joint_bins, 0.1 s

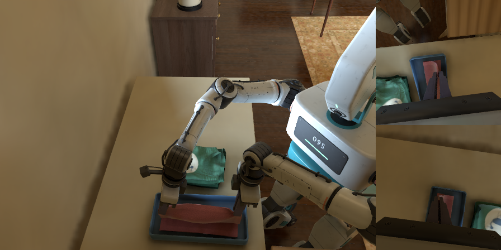R joints 112 9 -114 52 106 -79 -109, 654 -121 890, 26 -8 -96, -52 -85 -7, 3. L joints 121 13 -104 94 112 -79 45, 449 7 902, 16 -1 -99, 51 86 7, 8. Torso joints 207. Base. Camera 778 371 1790, -30 -63 -72, -88 48 -5

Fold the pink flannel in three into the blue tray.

125 124 128 122 127 128 126 2 125 130 127 129 126 130 127 12 128 128 128 128
